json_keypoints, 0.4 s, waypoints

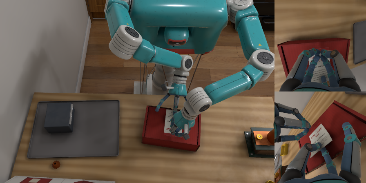R 462 -7 933, 78 -10 -61, -61 8 -79, 0, tips 0 -4 123, 76 0 121, 0 5 122, -75 0 122. L 554 -10 942, 17 -27 -95, 58 -75 32, 7, tips 0 10 123, 10 0 123, 0 -10 124, -10 0 123. Base. Camera 944 -151 1899, -51 -2 -86, -3 100 0
{"right": {"points": [368.2, 4.8, 1006.3, 468.3, -7.9, 940.5, 456.1, -6.3, 924.7], "thumb": [0.0, -4.0, 122.5], "index": [75.9, 0.0, 121.4], "middle": [0.0, 4.7, 122.5], "ring": [-75.2, 0.0, 121.8]}, "left": {"points": [534.0, 22.4, 1055.9, 562.0, -19.9, 946.3, 546.5, 0.5, 937.8], "thumb": [0.0, 10.1, 123.5], "index": [10.0, 0.0, 123.2], "middle": [0.0, -10.3, 123.5], "ring": [-9.6, 0.0, 123.1]}, "base": [0.0, 0.0, 0.000]}

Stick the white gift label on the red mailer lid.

{"right": {"points": [371.0, 4.8, 1005.6, 471.1, -8.0, 939.9, 458.9, -6.3, 924.1], "thumb": [0.0, 7.4, 115.4], "index": [75.5, 0.0, 121.5], "middle": [0.0, -7.8, 115.0], "ring": [-75.0, 0.0, 121.9]}, "left": {"points": [531.1, 12.4, 1028.7, 559.5, -28.2, 918.6, 544.3, -8.2, 910.5], "thumb": [0.0, 9.9, 123.4], "index": [10.1, 0.0, 123.6], "middle": [0.0, -9.9, 123.4], "ring": [-10.2, 0.0, 123.3]}, "base": [0.2, 0.0, 0.000]}
